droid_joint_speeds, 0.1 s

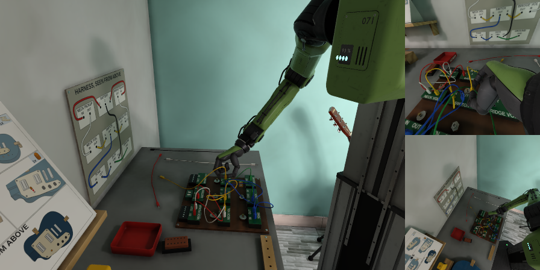R joints -48 44 92 10 90, 243 -355 877, 30 54 -78, 88 -48 0, 0, tips 17 35 106, 19 54 109, 6 45 62, -10 43 55. Torso joints 884. Base. Camera 614 413 1412, -32 -87 -38, -94 35 -2

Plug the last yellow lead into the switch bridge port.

[0.13, -0.24, -0.16, 0.05, -0.23, 1.00, 0.000, 0.000, 0.000, 0.000, 0.000, 0.000, 0.000, 0.000, 0.000, 0.000, 0.000, 0.000, 0.000, 0.000, 0.000, 0.00]
